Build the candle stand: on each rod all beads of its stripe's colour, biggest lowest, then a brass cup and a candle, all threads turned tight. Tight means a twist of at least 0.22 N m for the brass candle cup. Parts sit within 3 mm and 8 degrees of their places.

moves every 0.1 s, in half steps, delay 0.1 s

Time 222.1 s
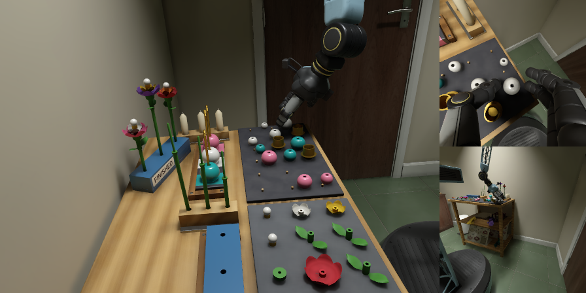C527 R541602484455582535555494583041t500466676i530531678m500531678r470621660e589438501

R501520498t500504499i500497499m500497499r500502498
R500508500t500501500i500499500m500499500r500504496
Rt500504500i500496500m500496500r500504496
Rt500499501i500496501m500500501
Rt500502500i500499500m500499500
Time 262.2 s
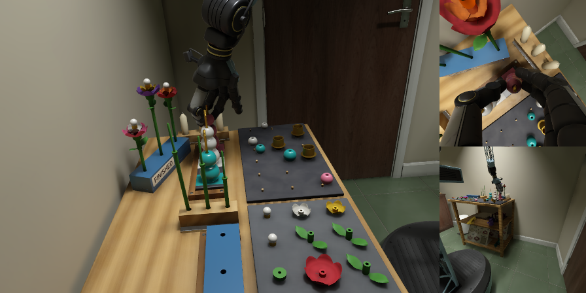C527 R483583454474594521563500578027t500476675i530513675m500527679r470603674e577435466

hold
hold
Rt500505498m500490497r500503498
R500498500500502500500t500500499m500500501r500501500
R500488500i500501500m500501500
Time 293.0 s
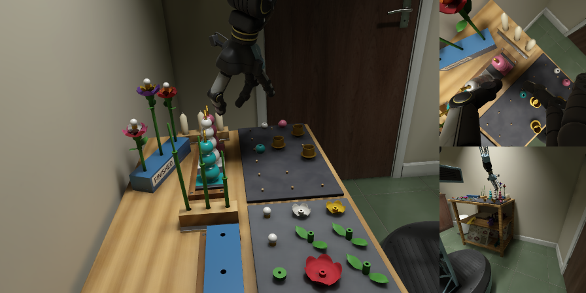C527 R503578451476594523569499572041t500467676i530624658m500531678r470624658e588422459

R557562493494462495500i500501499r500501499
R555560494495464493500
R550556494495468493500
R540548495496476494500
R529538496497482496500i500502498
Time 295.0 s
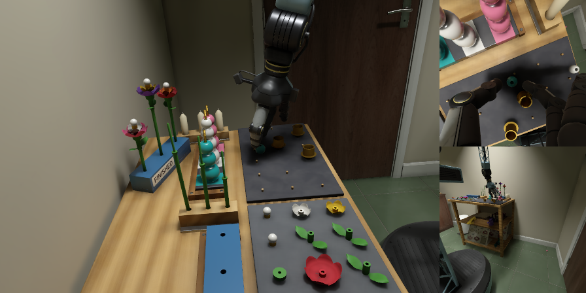C527 R518600449477597510541500591037t500468676i530622659m500529678r470623659e581429459

R500536500t500511500m500489500e477522471
R501520503t500502499i500502498m500497499r500501499e486512479
Rt500506498i500500499m500490497r500499501e495504488
R500500500t500510497i500496503m500483494r500496504
Rt500514496i500494505m500480493r500492506
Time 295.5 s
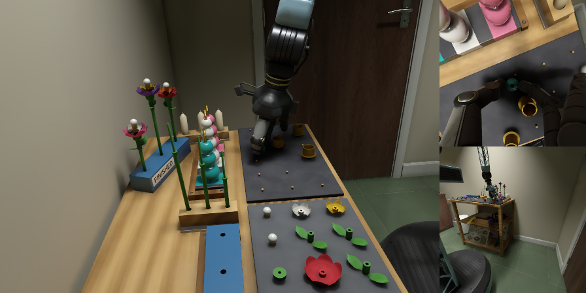C527 R518605449477597510541500591021t500475675i530618663m500520677r470621660e578432455

Ri500494505m500482493r500491507
Rt500509498i500495504m500488496r500492506
Rt500505499i500495503m500493498r500492505
Rr500492505
R500496500i500499501r500492505
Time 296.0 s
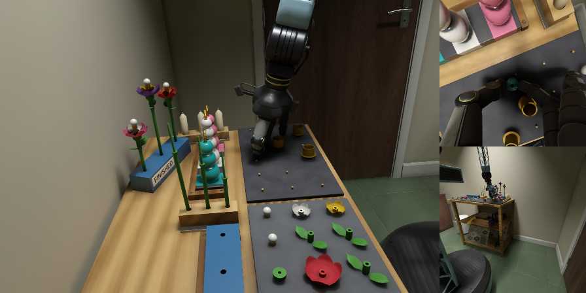C527 R518605449476597510541500591021t500476676i530606672m500521678r470608670e578432455

R498488499r500492505
R493476492
R485462481
R473450469500504500500
R463442457500506500500
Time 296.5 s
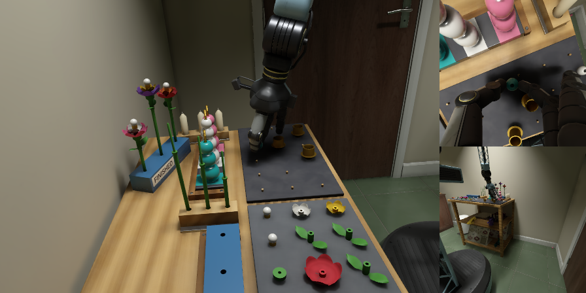C527 R515598445476597511542500591021t500476676i530607671m500521678r470600675e581429459

R455436447500506500500
R451432442500506500500
R448432439498506499500
R448432439498506499500e504496488
R447432440500506500500t500507498i500501499m500490497e501496480
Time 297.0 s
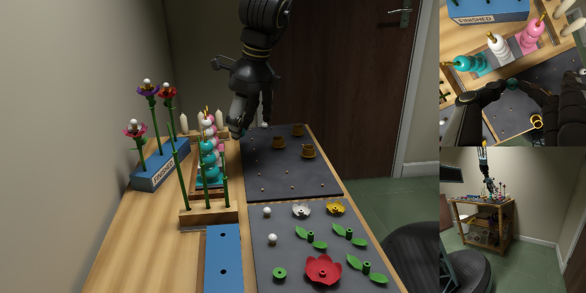C527 R502580430478597512547500588021t500476676i530607671m500521678r470600675e584426460

R448434439500506500500t500505498m500492497
R451440440500506500500
R456448449500506500500t500506498m500491497
R465462458t500505498m500492497
R473476469499502502500
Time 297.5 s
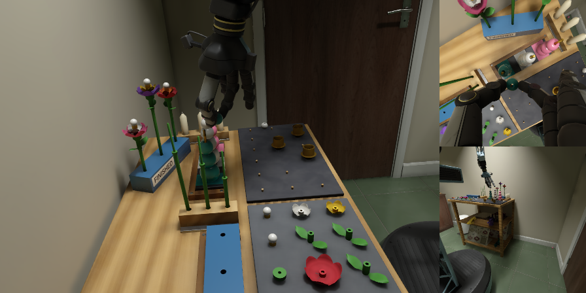C527 R490565416479597513552500586021t500476676i530603673m500521678r470600675e582427456

R483490480t500506498m500491497
R492496489m500492497
R497500496
Rt500505498
hold
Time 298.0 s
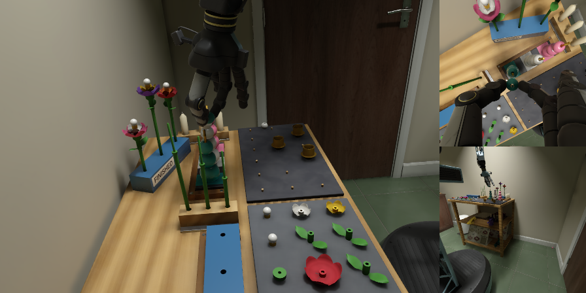C527 R488564413478597513552500585021t500476675i530603673m500521678r470600675e581428454

hold
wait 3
R494502504
R488506507
R483510512
R483514512
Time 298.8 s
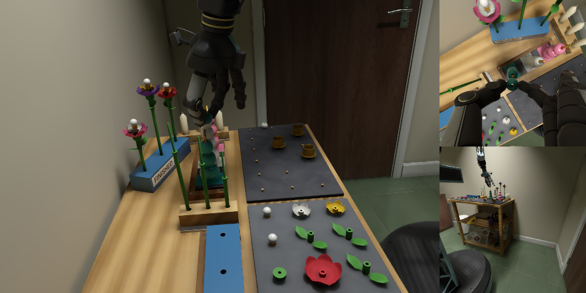C527 R486565414478597513552500585021t500476675i530603673m500521678r470600675e580430455

R489516508
R494518504
R500522500
R501528498
R501534498
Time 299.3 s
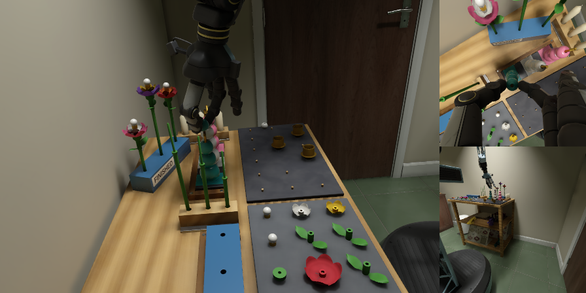C527 R484571415478597513552500585021t500476675i530603673m500521678r470600675e577433455

R500534500
R500526500
R500516500
hold
hold
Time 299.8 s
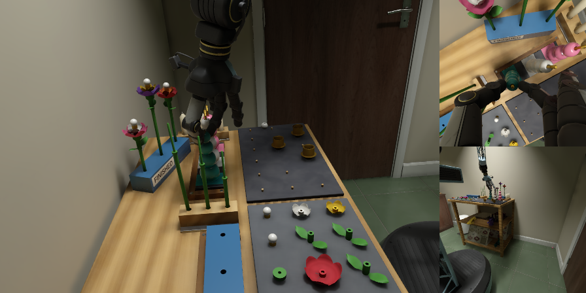C527 R484577415478597513552500585021t500476675i530603673m500521678r470600675e574436454

hold
Rt500503499i500503498m500496499
R500498500500502500500t500501500i500501500m500499500
R506492496t500499500m500501500e507492490
R514486494500500500500
R529480492500498500500t500498500i500500501m500501500
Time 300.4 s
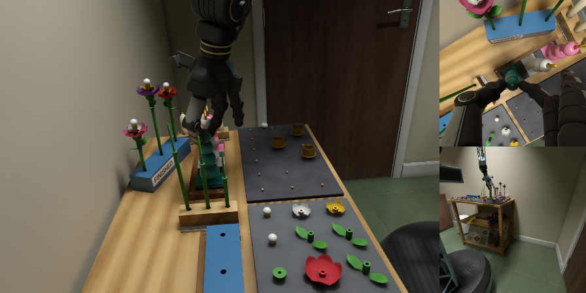C527 R486575414478597513553500585023t500475675i530603673m500522678r470600675e576434453

R538478499501498498500t500497500i500505497m500503500r500506497
R547488517499498497500t500496500i500512492m500505500r500514491
R551502536496496494500i500516488r500517488
R547516563495494493500i500513491r500512491
R541524585495494491500i500506495r500511491
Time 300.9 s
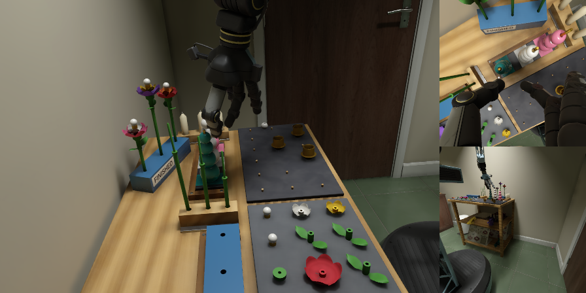C527 R497574421480597511550500587031t500471675i530616665m500527678r470616664e582428459

R538528595495496491500i500505496m500501500r500508493
R538528595495496491500i500507494r500506495e515500565
R538528595495494491500e516502566
R538526595495494491500
R537528596495494491500i500503497
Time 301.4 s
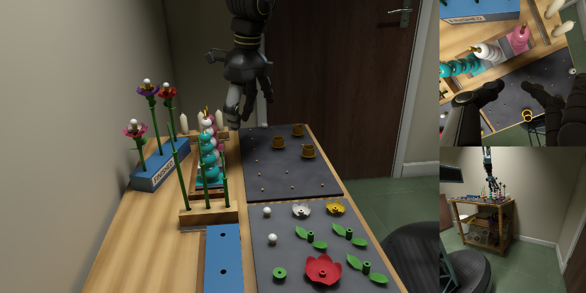C527 R507581445487599506545500589033t500471675i530622659m500527678r470624657e586428477

R538528595495494491500
R537528592495494491500
R539528593497496492500i500504496
R538528595497496492500e521516566
R537528592497494492500e522518564
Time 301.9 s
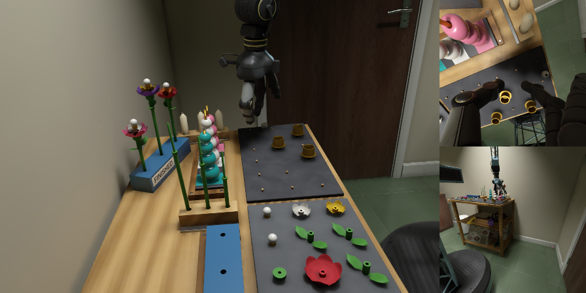C527 R517589470495600503541500591033t500471675i530622659m500527678r470624657e591432497

R535528587497494492500e520522563
R531528578496496494500e519522556
R524524561498498495500
R515520541500498496500
R508512520499498497500
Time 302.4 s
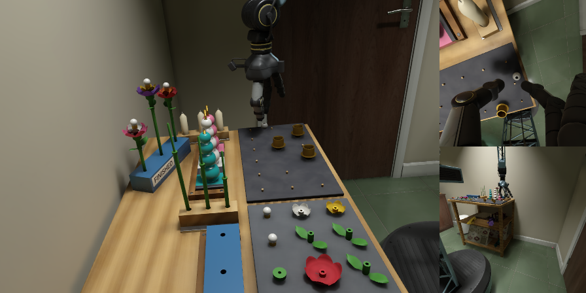C527 R524596488500600500537500593033t500471675i530622659m500527678r470624657e595438510

R504508506
hold
hold
hold
hold
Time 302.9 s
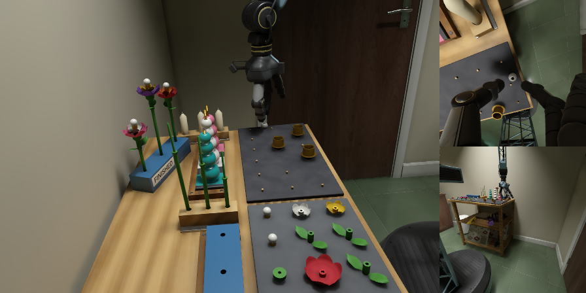C527 R524597489500600499537500593033t500471675i530622659m500527678r470624657e595439511

hold
R501520498
R501540498
R498546499
R498534499
R502520501
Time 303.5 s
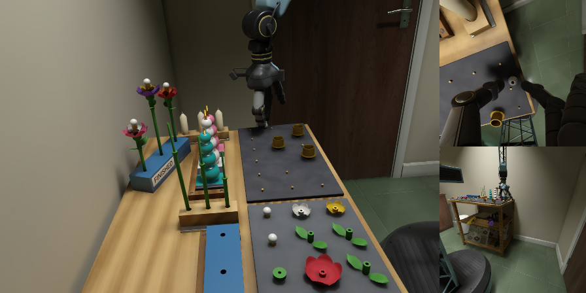C527 R524604489501600499537500593033t500471675i530622659m500527678r470624657e591444512

R500510500
R500504500
Rt500499501
hold
hold
Rt500502500i500503498m500497500
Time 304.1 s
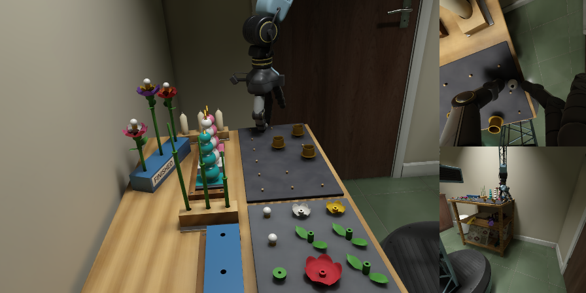C527 R524606489500600499537501593032t500471676i530622659m500527678r470624657e591444512

Rt500505500m500493500
Rt500509500m500490500
Rt500502500i500501499m500498500
R500502500t500504499i500497503m500492497r500496503
Rt500504498i500493506m500492496r500493506
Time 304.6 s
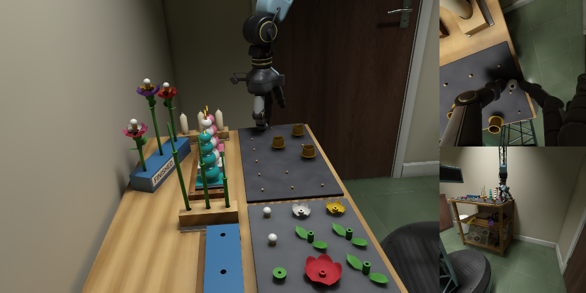C527 R524606489500600499537501593025t500475676i530624657m500524679r470623658e591444512

Rm500490496r500492506
Rt500505498i500494505m500489496r500492506
Rt500505498i500493505m500489496r500492506
Ri500493505m500488496r500492505
R499494497t500504499i500494504m500489496r500492505
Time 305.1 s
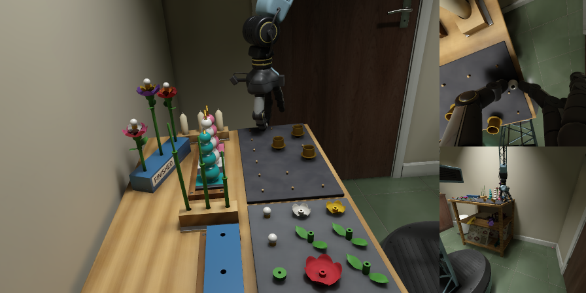C527 R524606489500600499537500593017t500479674i530613666m500520677r470611667e590444512

R498486495t500504499i500493504m500488495r500492505
R493472488t500508498i500493504m500486495r500493504
R484460479t500510497i500492505r500493504
R469446460t500511497i500492505m500486495r500494503e501474471
R459438444i500493504m500485495r500495503
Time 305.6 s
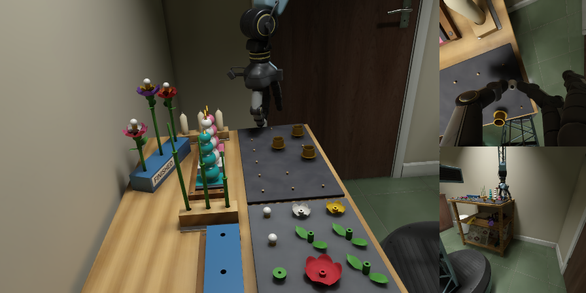C527 R521598484500600500537500593015t500479674i530603673m500518676r470600674e592440508

R451436433m500484494r500495502
R449436432t500511497i500497501m500483494
R446434429
R445434426t500511496i500497501
R447434427e485488454
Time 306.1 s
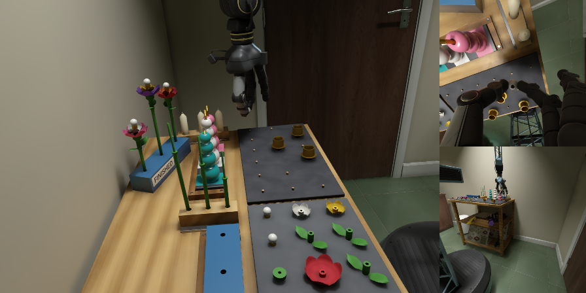C527 R507580466500600500537500593014t500480675i530597675m500518677r470595676e589436499

R446434429
R446434429
R448436430
R448446430
R451456433
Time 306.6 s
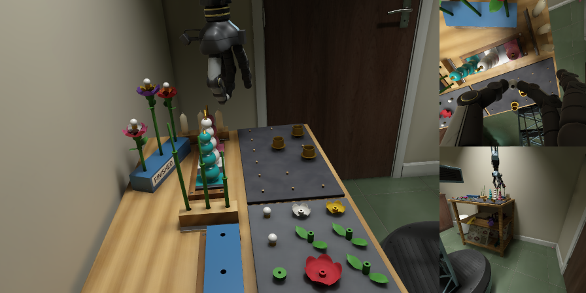C527 R494564447501600500537500593014t500480675i530595676m500518677r470595676e584435488

R455474442
R462486450
R473496464
R484500479
R494500490
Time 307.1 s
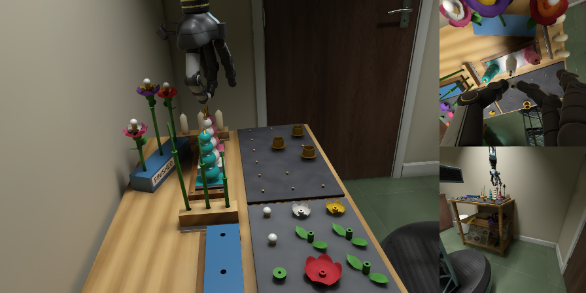C527 R485560435501600500537500593014t500480675i530595676m500518677r470595676e578439481

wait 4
R500500500
hold
hold
R497504501
R495508502
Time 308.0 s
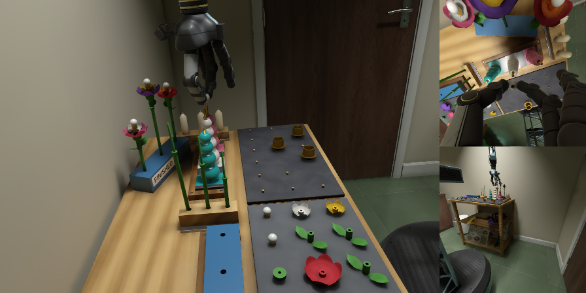C527 R485560435500600500537500593014t500480675i530595676m500518677r470595676e577439481

R492512503
R492516503
R496518503e493506492
R500518500e495504493
R501520498
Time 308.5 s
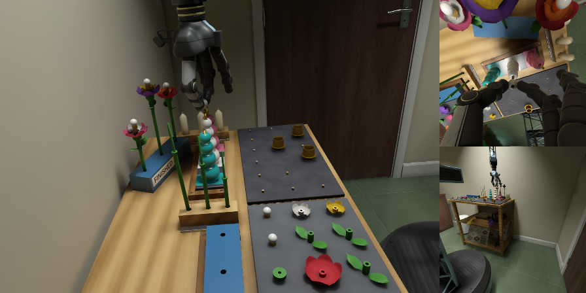C527 R483564435501600500537500593014t500480675i530595676m500518677r470595676e575441480

R500526500
R499528502
R500526500
R500520500
R500514500
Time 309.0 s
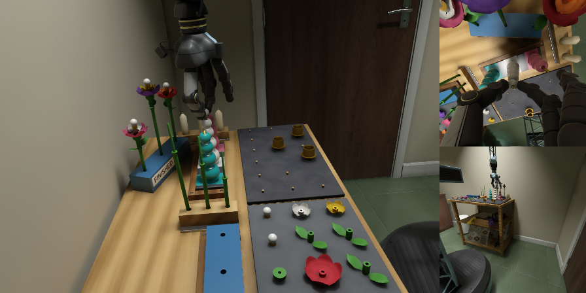C527 R483571435501600500537500593014t500480675i530595676m500518677r470595676e573445480

hold
hold
R499500502
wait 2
R500500500
Rt500506498m500492497
Rt500499500m500499500
